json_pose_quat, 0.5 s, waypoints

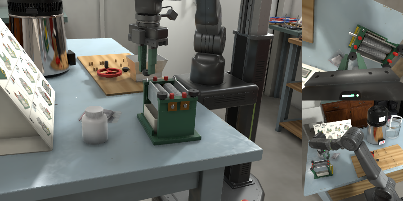R 484 368 987, 0 0 -100, -39 92 0, 25. Base. Camera 823 1241 1256, -35 -86 -36, -93 37 3
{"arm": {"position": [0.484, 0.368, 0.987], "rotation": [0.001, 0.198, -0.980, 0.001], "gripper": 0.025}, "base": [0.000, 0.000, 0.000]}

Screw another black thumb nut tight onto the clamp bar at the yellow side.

{"arm": {"position": [0.484, 0.368, 0.981], "gripper": 0.000}, "base": [0.000, -0.001, 0.000]}
